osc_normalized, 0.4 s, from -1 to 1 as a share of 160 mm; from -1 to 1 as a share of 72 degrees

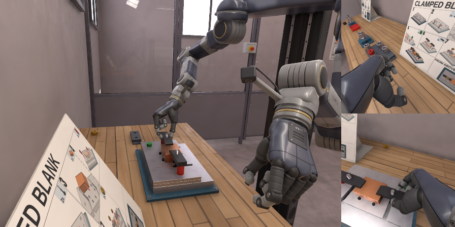R 389 -218 914, 20 45 -87, 91 -41 0, 11, tips 15 29 124, 15 65 125, 7 45 62, -10 43 56, -22 42 51. L 560 222 986, 30 -30 -91, -70 -71 0, 22, tips 17 -21 106, 17 -72 108, 6 -44 74, -10 -41 66, -21 -39 59. Base. Camera 871 383 1212, -62 -74 -27, -77 63 3

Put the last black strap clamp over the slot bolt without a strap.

[0.000, 0.004, -0.018, 0.000, 0.000, 0.000, 0.68, -0.013, -0.214, 0.082, -0.036, 0.223, 0.095, 0.000, 0.000, 0.000, 0.000, 0.000, 0.000, 0.000, 0.000, 0.000, 0.000, 0.000, 0.000, 0.000, 0.000, 0.000, 0.54, 0.000, 0.000, 0.000, 0.000, 0.000, 0.000, 0.000, 0.000, 0.000, 0.000, 0.000, 0.000, 0.000, 0.000, 0.000, 0.000, 0.000, 0.000]
